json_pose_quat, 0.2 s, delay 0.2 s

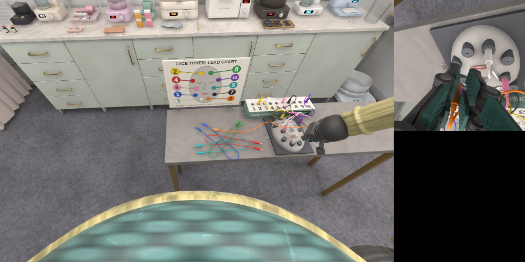R 595 -495 145, 48 -25 -84, 46 89 0, 11. Base. Camera 125 -1 808, 60 0 -80, 0 -100 0
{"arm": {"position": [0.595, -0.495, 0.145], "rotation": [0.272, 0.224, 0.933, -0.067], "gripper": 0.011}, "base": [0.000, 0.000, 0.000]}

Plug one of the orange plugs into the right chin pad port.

{"arm": {"position": [0.594, -0.494, 0.142], "rotation": [0.272, 0.225, 0.933, -0.067], "gripper": 0.006}}
